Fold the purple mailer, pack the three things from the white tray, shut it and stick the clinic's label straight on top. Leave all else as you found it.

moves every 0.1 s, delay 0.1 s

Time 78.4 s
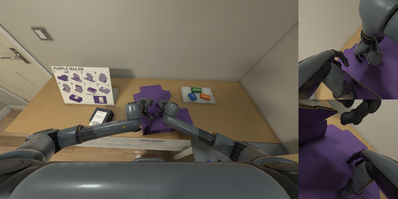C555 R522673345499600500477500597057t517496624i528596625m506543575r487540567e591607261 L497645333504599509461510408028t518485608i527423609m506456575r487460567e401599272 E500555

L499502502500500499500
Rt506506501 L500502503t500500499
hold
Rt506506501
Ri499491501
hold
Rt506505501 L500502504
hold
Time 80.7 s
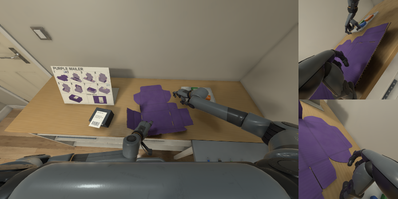C555 R559667366497600507450493586028t517516608i527577609m506544575r487540567e609583270 L496663302507598516462517409028t517484608i527423609m506456575r487460567e396604250 E500555

L493503517500503500500
L492502516500504500500
L492501516500504500500
L492501516500504500500
L492500517501504500500
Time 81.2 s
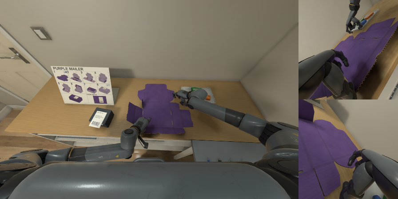C555 R559669366497600507450493586029t517515608i527577609m506544575r487540567e609584270 L492665310507599515458517411028t517485608i527423609m506456575r487460567e394601254 E500555

L493498515500503500500
L497488509500502500500e494490509
L501477503e494489509
L506469506499498500500e499493513
L510467514497493501500e507499520
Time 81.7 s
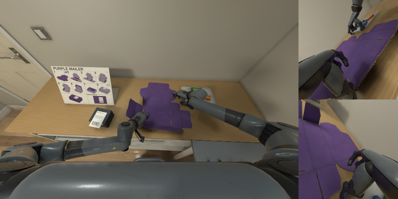C555 R559669366497600507450493586029t517515608i527577609m506544575r487540567e609585270 L490660316508599515453517413028t517485608i527423609m506456575r487460567e391596259 E500555

L514474529494488502500
L516485541492485503500
L516492539492486503500
L512494529494489502500
L505496515497494501500
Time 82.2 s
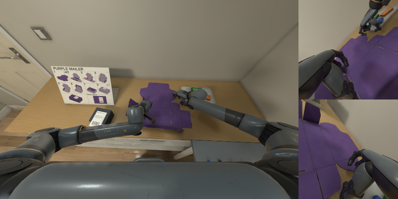C555 R559669366497600507450493586029t517515608i527577609m506544575r487540567e609585270 L497649331502600505472505404028t517485608i527423609m506456575r487460567e403599273 E500555

L501498504
hold
hold
hold
hold
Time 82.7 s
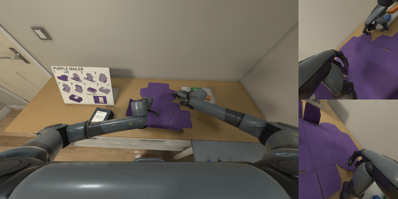C555 R560669366497600507450493586029t517515608i527577609m506544575r487540567e609585270 L498648335501600502477502403028t517485608i527423609m506456575r487460567e407600276 E500555

L500500499
L500499497
hold
hold
hold
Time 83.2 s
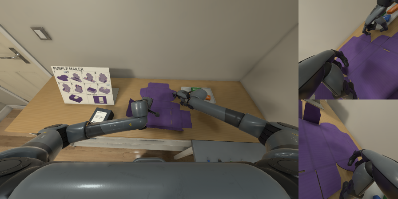C555 R559669366497600507450493586029t517515608i527577609m506544575r487540567e609585270 L498648334501600502477503403028t517485608i527423609m506456575r487460567e407600276 E500555

Lt500500501i500499502
Lt500504507i501493509
Lt499513514i501483515
Lt500524513i502478512
Lt500523507i501484506
hold
